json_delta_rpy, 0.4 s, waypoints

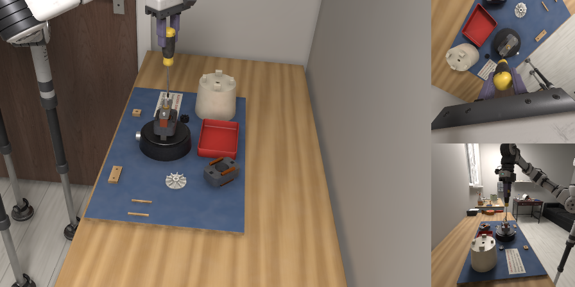R 640 48 324, -1 0 -100, -28 -96 0, 32. Base. Camera 1122 -900 827, -26 75 -61, 92 38 8

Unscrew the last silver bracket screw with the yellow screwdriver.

{"arm": {"position": {"x": 0.4, "y": 2.3, "z": 0.0}, "rotation": {"roll": 0.1, "pitch": -0.4, "yaw": -53.0}, "grip": 0.00}, "base": {"forward": 0.0, "left": -0.3, "turn_left": 0.0}}
